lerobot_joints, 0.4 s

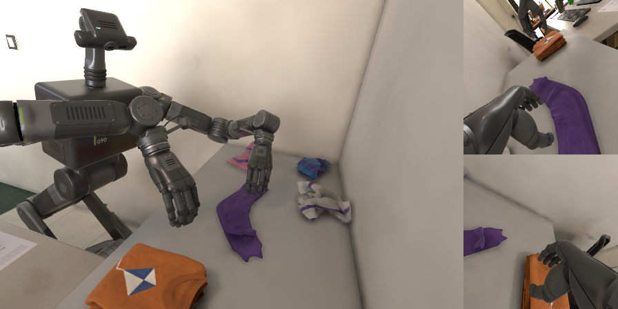R joints 123 45 -103 112 -111 81 -97, 537 -186 954, 1 -1 -100, 97 -24 2, 50, tips 15 14 124, 21 79 125, 4 79 125, -12 79 122, -28 81 110. L joints 75 30 -44 77 85 -85 -38, 591 132 884, 1 -4 -100, -27 96 -4, 61, tips 15 -9 125, 21 -85 125, 4 -85 125, -13 -85 122, -28 -88 109. Torso joints 189. Base. Camera 827 -562 1304, -38 83 -40, 89 45 9
{"right_j1.pos": 122.8, "right_j2.pos": 44.6, "right_j3.pos": -103.3, "right_j4.pos": 112.0, "right_j5.pos": -110.7, "right_j6.pos": 81.3, "right_j7.pos": -97.3, "right_grip.pos": 52, "right_thumb_x.pos": 15.3, "right_thumb_y.pos": 14.4, "right_thumb_z.pos": 124.4, "right_index_x.pos": 21.1, "right_index_y.pos": 79.1, "right_index_z.pos": 125.2, "right_middle_x.pos": 3.8, "right_middle_y.pos": 79.1, "right_middle_z.pos": 125.2, "right_ring_x.pos": -12.5, "right_ring_y.pos": 79.3, "right_ring_z.pos": 121.8, "right_little_x.pos": -27.9, "right_little_y.pos": 81.5, "right_little_z.pos": 109.6, "left_j1.pos": 74.8, "left_j2.pos": 29.9, "left_j3.pos": -43.7, "left_j4.pos": 77.1, "left_j5.pos": 84.7, "left_j6.pos": -84.6, "left_j7.pos": -38.1, "left_grip.pos": 64, "left_thumb_x.pos": 14.9, "left_thumb_y.pos": -8.8, "left_thumb_z.pos": 124.5, "left_index_x.pos": 21.2, "left_index_y.pos": -85.0, "left_index_z.pos": 125.3, "left_middle_x.pos": 3.7, "left_middle_y.pos": -85.4, "left_middle_z.pos": 125.2, "left_ring_x.pos": -13.0, "left_ring_y.pos": -85.3, "left_ring_z.pos": 121.8, "left_little_x.pos": -27.5, "left_little_y.pos": -88.4, "left_little_z.pos": 109.5, "t1.pos": 188.9, "forward.pos": 0.0, "left.pos": 0.0, "turn_left.pos": 0.0}

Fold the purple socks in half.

{"right_j1.pos": 123.1, "right_j2.pos": 46.3, "right_j3.pos": -103.1, "right_j4.pos": 113.2, "right_j5.pos": -110.4, "right_j6.pos": 80.7, "right_j7.pos": -99.1, "right_grip.pos": 52, "right_thumb_x.pos": 15.0, "right_thumb_y.pos": 13.8, "right_thumb_z.pos": 124.6, "right_index_x.pos": 21.0, "right_index_y.pos": 79.1, "right_index_z.pos": 125.2, "right_middle_x.pos": 3.9, "right_middle_y.pos": 78.7, "right_middle_z.pos": 125.1, "right_ring_x.pos": -12.4, "right_ring_y.pos": 78.7, "right_ring_z.pos": 121.9, "right_little_x.pos": -27.8, "right_little_y.pos": 81.6, "right_little_z.pos": 109.5, "left_j1.pos": 75.0, "left_j2.pos": 29.1, "left_j3.pos": -44.0, "left_j4.pos": 77.0, "left_j5.pos": 83.9, "left_j6.pos": -84.0, "left_j7.pos": -36.9, "left_grip.pos": 64, "left_thumb_x.pos": 14.9, "left_thumb_y.pos": -8.6, "left_thumb_z.pos": 124.5, "left_index_x.pos": 21.1, "left_index_y.pos": -85.6, "left_index_z.pos": 125.3, "left_middle_x.pos": 3.7, "left_middle_y.pos": -85.7, "left_middle_z.pos": 125.2, "left_ring_x.pos": -12.9, "left_ring_y.pos": -85.5, "left_ring_z.pos": 121.8, "left_little_x.pos": -28.3, "left_little_y.pos": -90.4, "left_little_z.pos": 108.5, "t1.pos": 188.9, "forward.pos": -0.1, "left.pos": 0.0, "turn_left.pos": 0.0}
